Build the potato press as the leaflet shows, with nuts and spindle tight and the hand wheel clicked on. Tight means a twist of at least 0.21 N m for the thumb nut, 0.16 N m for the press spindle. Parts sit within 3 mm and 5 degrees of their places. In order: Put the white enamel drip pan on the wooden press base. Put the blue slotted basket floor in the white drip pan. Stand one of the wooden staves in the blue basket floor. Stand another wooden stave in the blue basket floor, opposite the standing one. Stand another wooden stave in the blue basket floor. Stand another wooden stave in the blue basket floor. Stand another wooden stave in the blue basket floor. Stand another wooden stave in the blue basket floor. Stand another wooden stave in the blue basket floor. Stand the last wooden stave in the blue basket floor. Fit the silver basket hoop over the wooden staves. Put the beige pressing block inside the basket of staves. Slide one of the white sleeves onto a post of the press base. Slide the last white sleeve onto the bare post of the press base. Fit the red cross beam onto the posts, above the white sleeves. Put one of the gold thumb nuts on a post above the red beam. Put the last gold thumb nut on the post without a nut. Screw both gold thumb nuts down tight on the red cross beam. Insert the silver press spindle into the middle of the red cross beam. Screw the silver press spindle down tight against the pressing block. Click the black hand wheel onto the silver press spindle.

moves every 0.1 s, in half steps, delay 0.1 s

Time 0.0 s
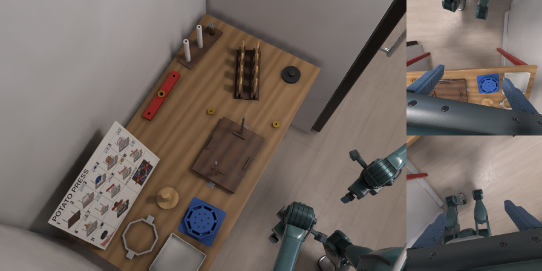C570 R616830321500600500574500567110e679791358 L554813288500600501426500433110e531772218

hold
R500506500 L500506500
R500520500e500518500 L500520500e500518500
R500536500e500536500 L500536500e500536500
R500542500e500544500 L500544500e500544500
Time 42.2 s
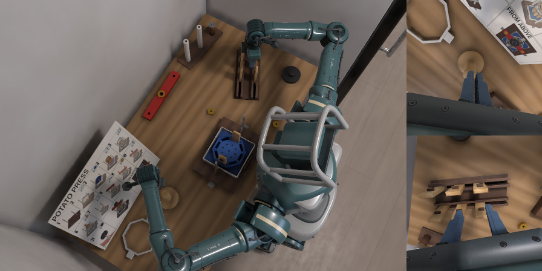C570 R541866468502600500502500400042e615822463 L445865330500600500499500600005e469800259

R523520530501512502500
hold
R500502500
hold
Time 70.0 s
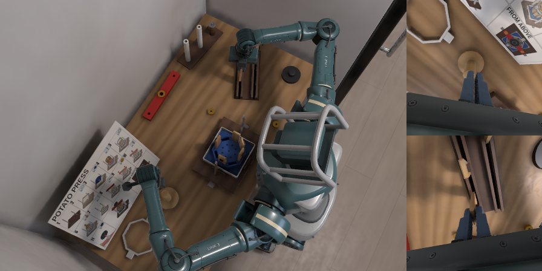C570 R529868456501600501599500485009e604818465 L445865330500600500499500600005e469800259

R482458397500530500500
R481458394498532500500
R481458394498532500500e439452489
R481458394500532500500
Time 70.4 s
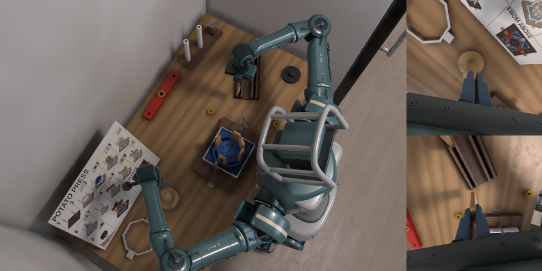C570 R524859433501600501593499462008e594811465 L445865330500600500499500600005e469800259

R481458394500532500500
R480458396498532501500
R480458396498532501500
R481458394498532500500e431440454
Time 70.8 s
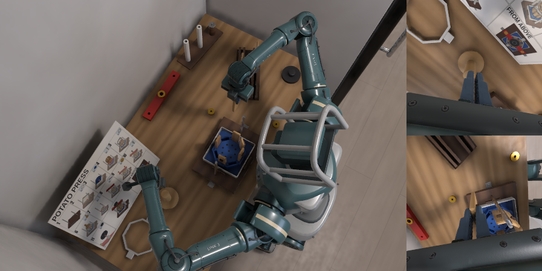C570 R520849410501600501581500441008e578800460 L445865330500600500499500600005e469800259

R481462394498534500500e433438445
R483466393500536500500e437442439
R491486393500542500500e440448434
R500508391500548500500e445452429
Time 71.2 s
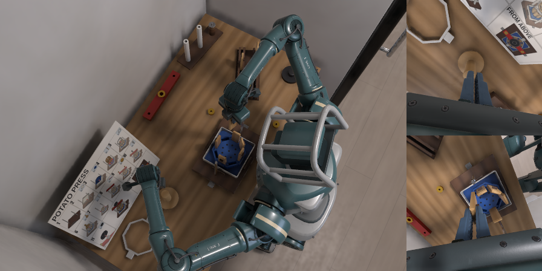C570 R516841386501600501563500422008e563786448 L445866330500600500499500600005e469800259

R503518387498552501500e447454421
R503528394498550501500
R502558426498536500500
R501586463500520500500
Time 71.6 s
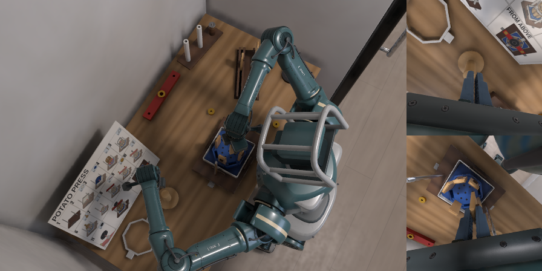C570 R517847363500600500531500405008e551776430 L445865330500600500499500600005e469800259

R499584487
R500566498498502501500
R500534500
R500510500500500500500
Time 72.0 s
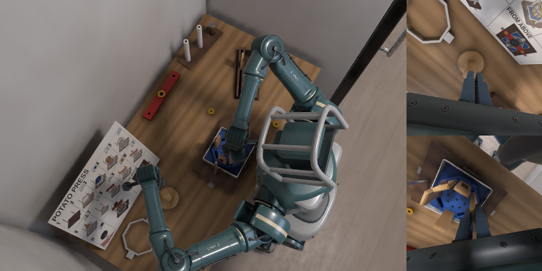C570 R517863360500600500525500403008e543779425 L445866330500600500499500600005e469800259

hold
hold
R500510502502502500500
R499520504
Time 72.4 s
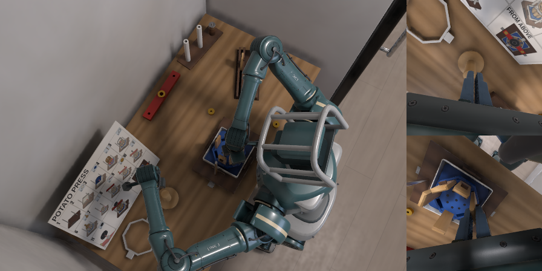C570 R517864360500600500525500403008e542780425 L445865330500600500499500600005e469800259

R500524502
R500524500
R502524500
R500524500
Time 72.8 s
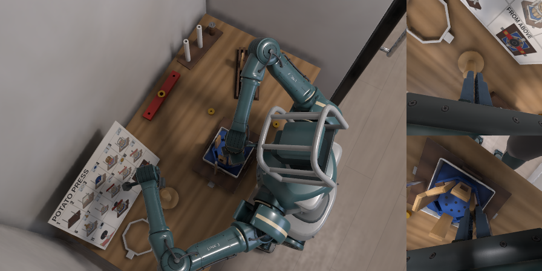C570 R517869360500600501524501403008e541781424 L445865330500600500499500600005e469800259

R500516500
hold
hold
R500504500500500500511
hold
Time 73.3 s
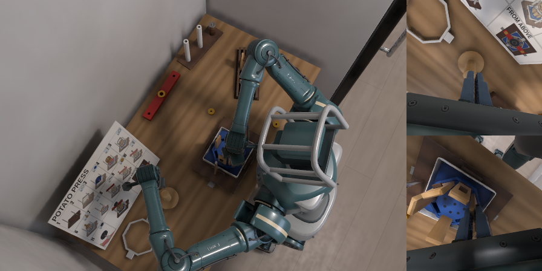C570 R517871360500600501524501403008e539782423 L445865330500600500499500600005e469800259

hold
hold
R500488500
R500468500
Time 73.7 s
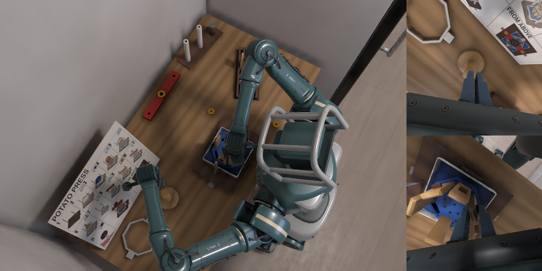C570 R517872360500600501524501403019e539782423 L445866330500600500499500600005e469800259

R498454510500506500505e528480511
R497454528500512500500
R494464558500526500500
R488480592500542500500
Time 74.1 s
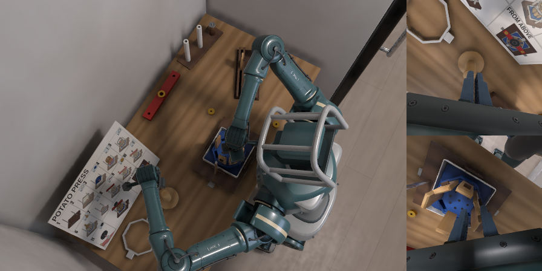C570 R516863363499600501520501402024e545779426 L445866330500600500499500600005e469800259

R485490612500550500500
R486494618500554500500
R485494620500556500500
R485492620500556500500e569512546
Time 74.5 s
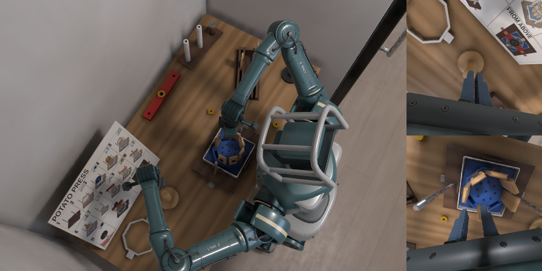C570 R514860386500600500484500401024e559780441 L445865330500600500499500600005e469800259

R491492619500554498500e567512539
R497492621502556499500e566514535
R506492621502556500500e565526537
R514492621502556500500e568544543
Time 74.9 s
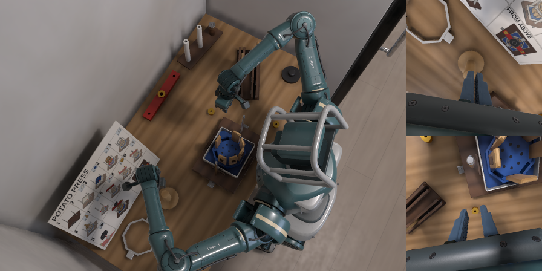C570 R512858413500600500444500417024e574784451 L445865330500600500499500600005e469800259

R522492621500556500500e568558543
R529492618500556500500e568554533
R538492616502556500500e566556526
R540492613502556499500
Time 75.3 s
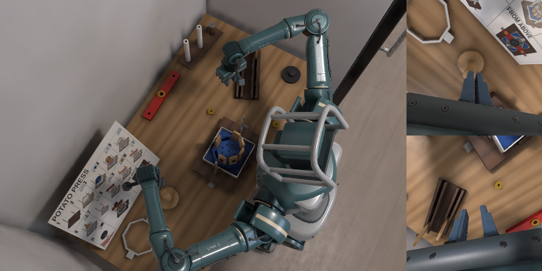C570 R517857439500600499415499448024e590795459 L445866330500600500499500600005e469800259

R542494615500556498500
R542496613500554500500
R539514602502548500500e537540507
R530542581502538500500
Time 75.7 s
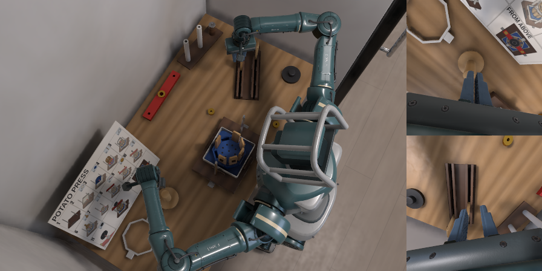C570 R527856464500600499401500488024e602804462 L445866330500600500499500600005e469800259

R518562554502526499500
R506566524502514499500e507530506
R502550507500504500500e503526505
R500524502
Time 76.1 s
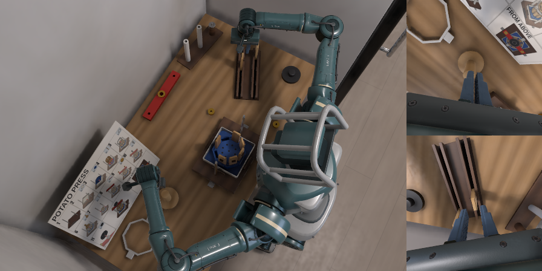C570 R532867477500600500400500509024e606812464 L445865330500600500499500600005e469800259

hold
hold
hold
R500516500502500500500
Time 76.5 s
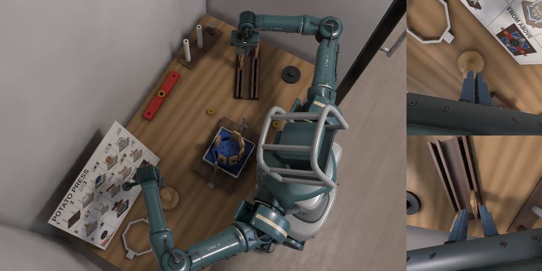C570 R532870477500600500400500509024e606814464 L445865330500600500499500600005e469800259

R502532500502500499500
R502540500
R500536500
R500522500
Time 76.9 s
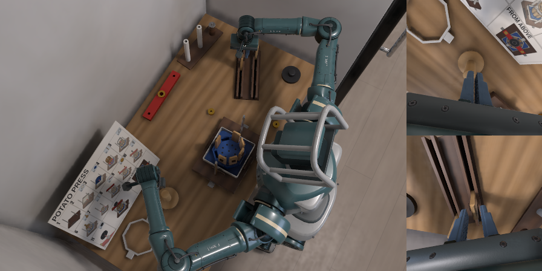C570 R532877477501600501400501509024e606815464 L445865330500600500499500600005e469800259

R500508500500500500495
hold
R498498500500500500495
R498498500500500500495
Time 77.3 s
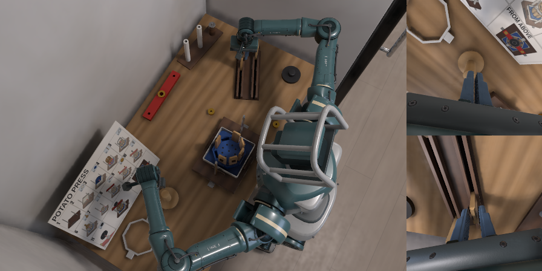C570 R532879477501600501400501509016e605816465 L445865330500600500499500600005e469800259

R500500500500500500495
R500500500500500500496
R500500500500500500497
hold
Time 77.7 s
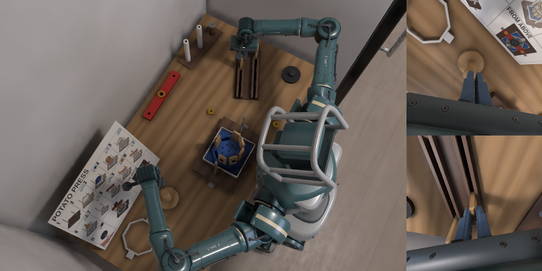C570 R532879477501600501400501509009e605816465 L445865330500600500499500600005e469800259

R500500500500500500497
hold
R500496500
R500478498
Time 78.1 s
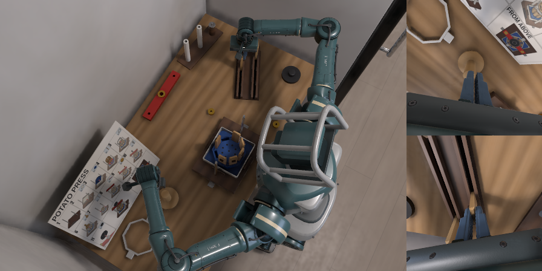C570 R532879477501600501400501509008e605816465 L445865330500600500499500600005e469800259

R501460496500498500500
R494452482500484500500
R482452463500462500500
R467456434502434500500e476470498
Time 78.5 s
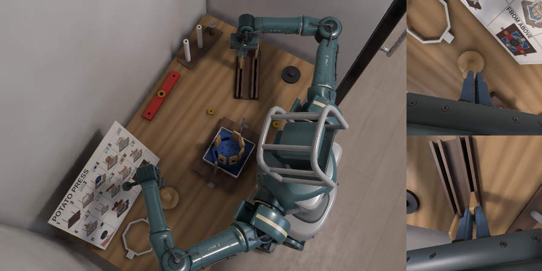C570 R531870474501600501400501500008e605814464 L445865330500600500499500600005e469800259

R456462409502412500500
R451464397500400500500
R451466395500396500500
R450464393500396500500
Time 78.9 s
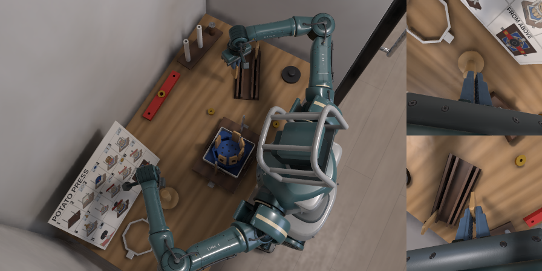C570 R521862455500600501422501437008e597808464 L445865330500600500499500600005e469800259

R450464393498396500500e428460484
R451464397498396500500
R451464397500396502500
R449464395498398501500
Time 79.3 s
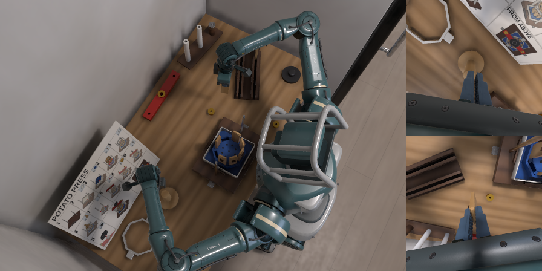C570 R509854431500600501491501400008e581800461 L445866330500600500499500600005e469800259

R449464395498398500500e414474463
R453464396500396500500e416476457
R458464393500396502500e419482451
R473464391500398502500e428484449
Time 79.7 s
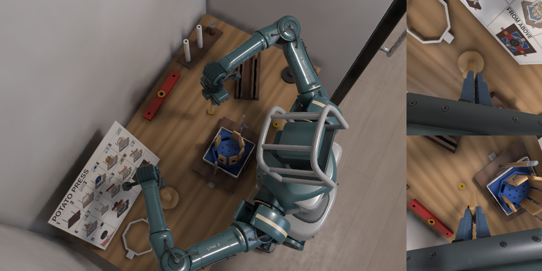C570 R498845407500600500565500424008e562794453 L445865330500600500499500600005e469800259

R490466388500398500500e434486449
R509470387500400500500e442488449
R521484390498408500500e450494451
R522520411498428500500
